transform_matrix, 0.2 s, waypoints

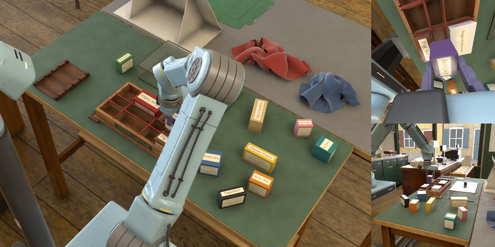R 464 224 139, 1 -1 -100, 100 -4 1, 40. Base. Camera -264 -338 1219, 53 37 -76, 60 -80 3
matrix: 0.038 0.999 0.009 0.464 0.999 -0.038 -0.007 0.224 -0.007 0.009 -1.000 0.139; gripper: 0.040
base: 0.000 0.000 0.000

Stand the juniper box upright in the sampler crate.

matrix: 0.024 1.000 0.005 0.439 1.000 -0.024 -0.001 0.267 -0.001 0.005 -1.000 0.137; gripper: 0.031
